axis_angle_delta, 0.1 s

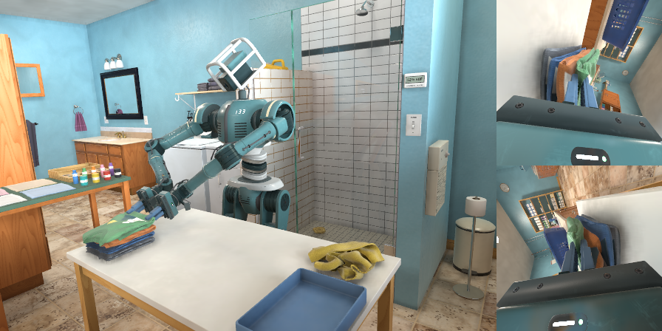R 548 -212 929, 94 2 -34, -34 0 -94, 7. L 544 -86 926, 94 1 -34, 34 0 94, 7. Base. Camera 1268 1033 1382, -76 -62 -20, -63 78 -5

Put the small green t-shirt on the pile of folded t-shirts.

right position: 0.0 0.0 0.1; rotation: -0.05 -0.99 -0.15 0.1; gripper: 0.4
left position: 0.0 0.0 0.1; rotation: -0.07 -0.99 -0.12 0.1; gripper: 0.5
